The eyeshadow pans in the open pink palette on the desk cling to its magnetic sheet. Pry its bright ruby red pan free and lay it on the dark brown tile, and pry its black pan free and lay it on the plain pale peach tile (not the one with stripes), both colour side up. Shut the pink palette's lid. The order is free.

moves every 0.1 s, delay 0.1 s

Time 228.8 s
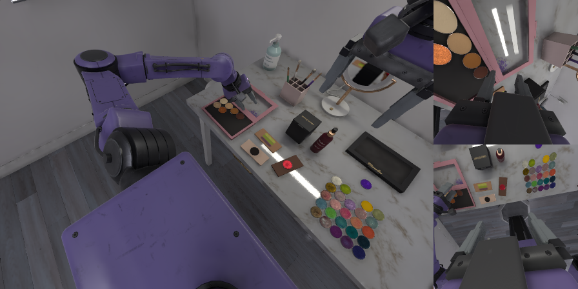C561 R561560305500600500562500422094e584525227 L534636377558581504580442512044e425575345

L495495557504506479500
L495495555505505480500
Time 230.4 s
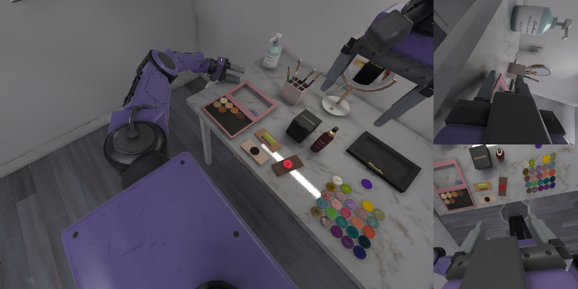C561 R561559305500600500562500422094e583525227 L530640425596529497529404493044e458582356

L506506492
L508506489
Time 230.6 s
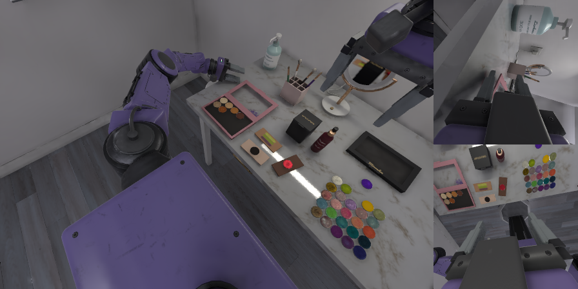C561 R561559305500600500562500422094e583525227 L530640424596529497529404493044e458582356

L508503489
L507501491
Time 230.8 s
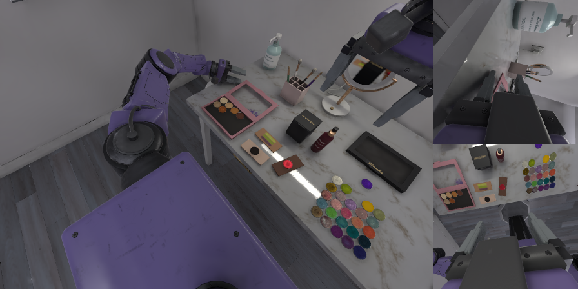C561 R561559305500600500562500422094e583525227 L532642422596529497529404493044e457582356

L505499494501500500500
L503497495504502499500
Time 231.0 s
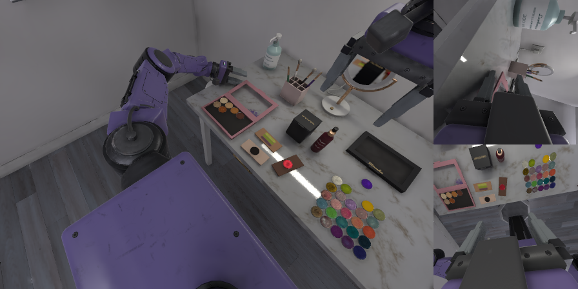C561 R561559305500600500562500422094e583525227 L533642421596529497529404493044e456581356

L501493496508505497500
L499488495512508494500
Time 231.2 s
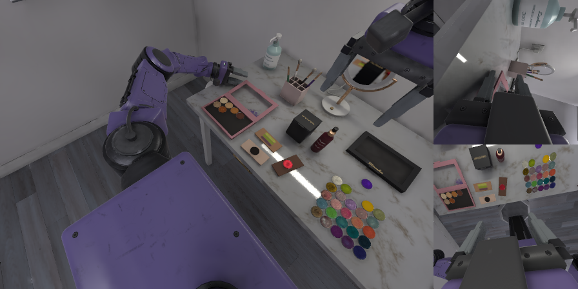C561 R561559305500600500562500422094e583525227 L534641420596529496528405491044e455580356

L498484494516510493500
L497482493518511492500
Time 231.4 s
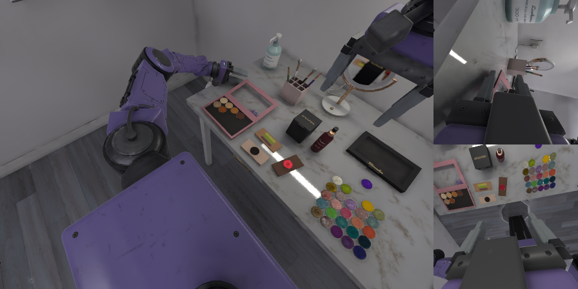C561 R561559305500600500562500422094e583525227 L534639419596526494524405483044e455580356

L496481492519511491500
L495482491519511491500
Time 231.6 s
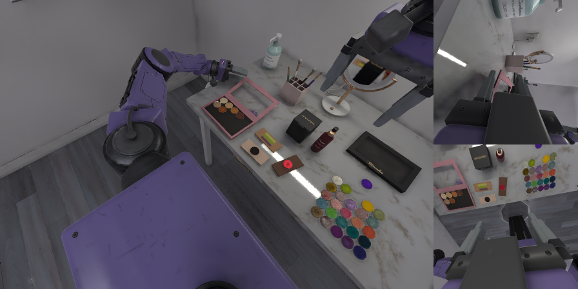C561 R561559305500600500562500422094e583525227 L533636418597522490519406471044e455580356

L494483491519511491500
L493483490520511491500
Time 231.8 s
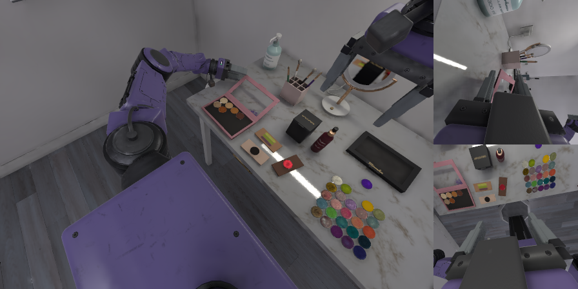C561 R561559305500600500562500422094e583525227 L532633417597518486511409459044e454581356

L492483489520511492500
L491484488520510492500
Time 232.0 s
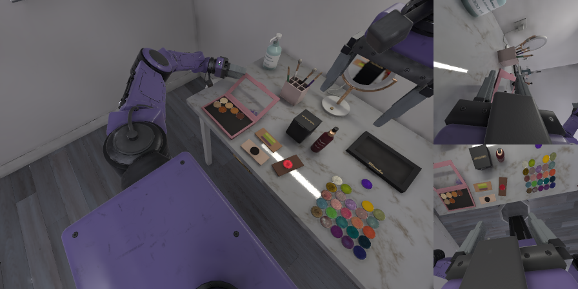C561 R561559305500600500562500422094e583525227 L531631416597516483506413451044e454581356

L491485488520510492500
L490486488520510493500
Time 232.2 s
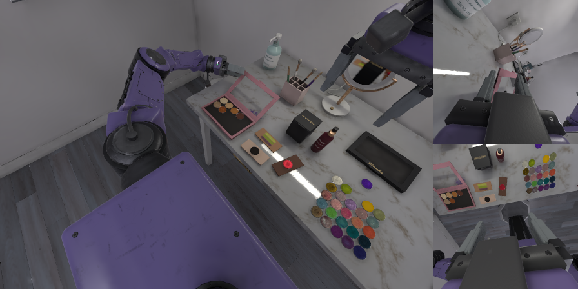C561 R561559305500600500562500422094e583525227 L530629414597514479499419441044e453580356

L489487487521510493500
L488489486521510494500
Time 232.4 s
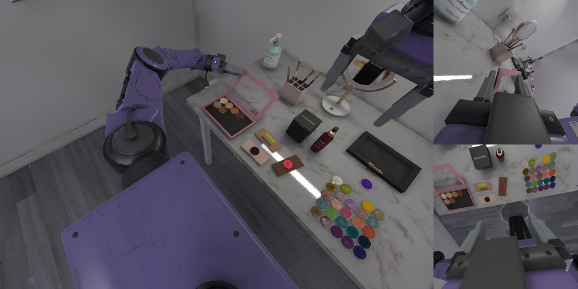C561 R561559305500600500562500422094e583525227 L528626411596512474490429430044e451580356

L487490486521509494500
L487491486521509494500
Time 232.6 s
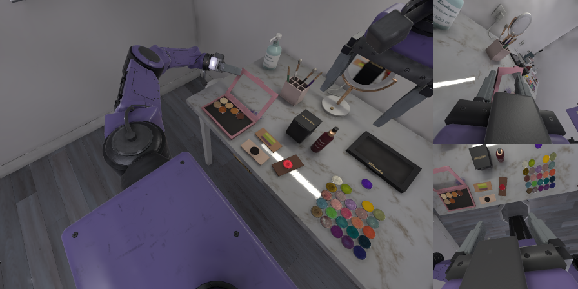C561 R561559305500600500562500422094e583525227 L526624409595512470483439423044e449579355

L487492486521509494500
L486493487521509494500
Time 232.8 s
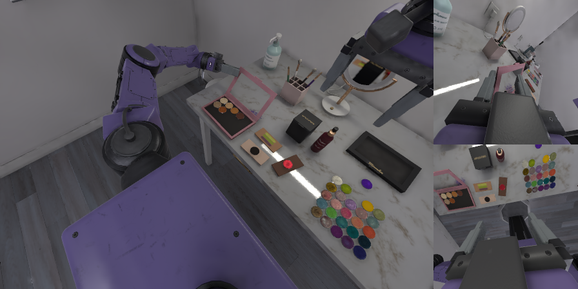C561 R561559305500600500562500422094e583525227 L524622407593513467477450417044e447577355

L486495487521510495500
L485497488522510495500
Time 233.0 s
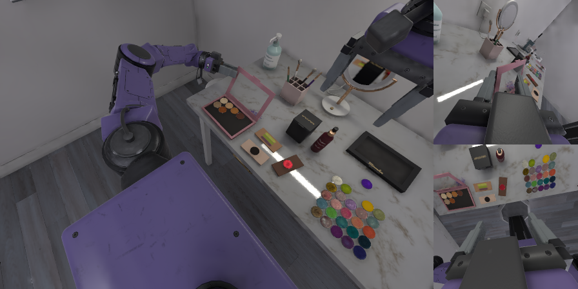C561 R561559305500600500562500422094e583525227 L521621405592514464471461412044e444577354

L486498489522509495500
L486500490522509495500
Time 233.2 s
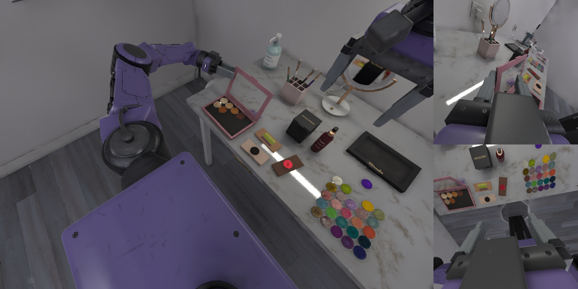C561 R561559305500600500562500422094e583525227 L519621403590517460465474410044e442576354

L486501492521509495500
L486502493521509496500
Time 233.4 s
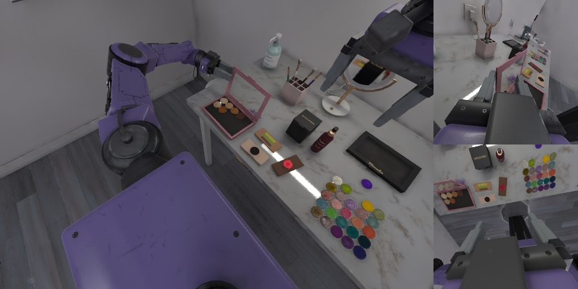C561 R561559305500600500562500422094e583525227 L516621401589519458460487409044e440575353

L486503494521509496500
L487503495522509496500
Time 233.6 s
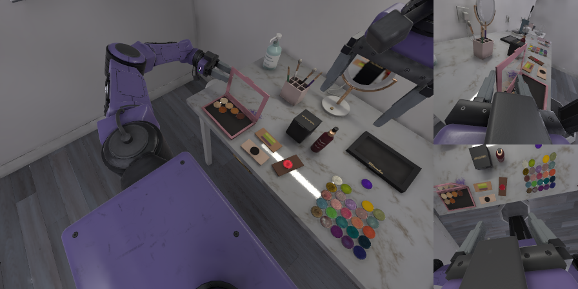C561 R561559305500600500562500422094e583525227 L514621400587522456455499411044e439575352

L487503495522510496500
L488503496522510496500
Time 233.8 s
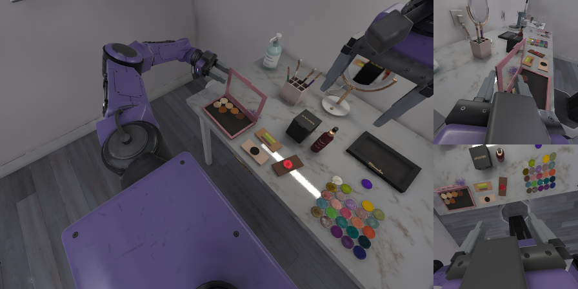C561 R561559305500600500562500422094e583525227 L512622399586525455452508413044e438575352

L488503496521510495500
L488504496521510495500
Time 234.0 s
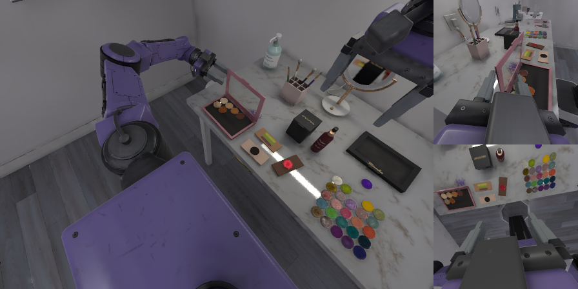C561 R561559305500600500562500422094e583525227 L510622398583530453446523419044e437574352

L488504496521510495500
L489504495521510496500
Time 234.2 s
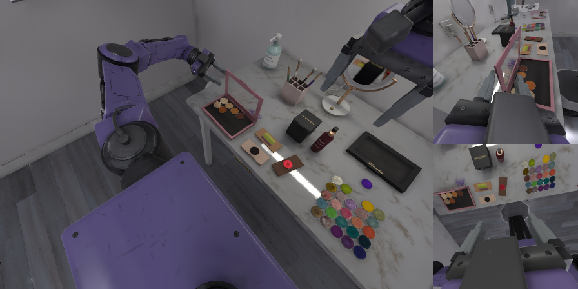C561 R561559305500600500562500422094e583525227 L508623398581533452442535426044e436574351

L489504494521510496500
L490505493521510495500
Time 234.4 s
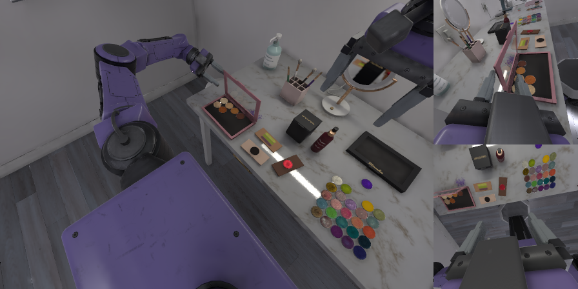C561 R561559305500600500562500422094e583525227 L506624397579537452439545434044e434574350

L490506492521510495500
L490507492521510494500
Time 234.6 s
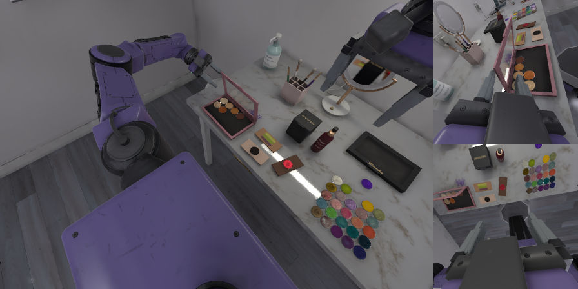C561 R561559305500600500562500422094e583525227 L504625396578541452437554444044e432574349

L489508491521511494500
L489511489520511494500
